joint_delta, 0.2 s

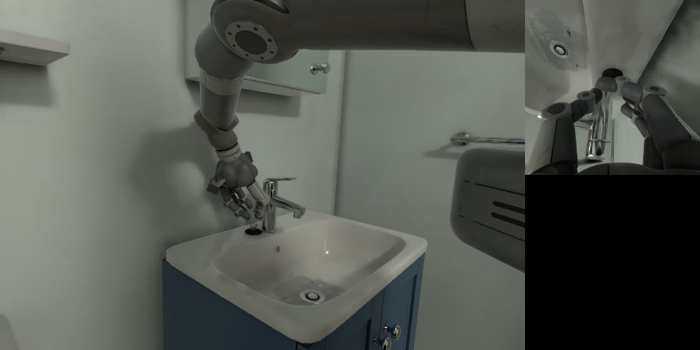R joints -65 81 -64 65 27 64 -46, 719 321 909, 34 -32 -88, 68 73 0, 34, tips 0 -30 176, 30 -14 158, 0 28 178, -30 28 178. Torso joints 843. Camera -112 365 1132, 99 -9 -15, -9 -100 4

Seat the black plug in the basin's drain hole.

R500500500500500500500501t500500500i500495494m500500500r500500500
